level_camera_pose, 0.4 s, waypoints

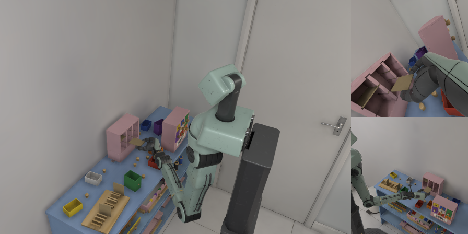R -112 1256 1496, -84 33 43, 46 0 89, 36, tips 20 18 149, 19 94 150, 8 54 76, -14 52 68. Base. Camera 1375, 4 57 82, 100 -8 0
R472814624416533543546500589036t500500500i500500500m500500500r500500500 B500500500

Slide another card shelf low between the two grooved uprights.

R470814625416532544546497589021t501516498i502485498
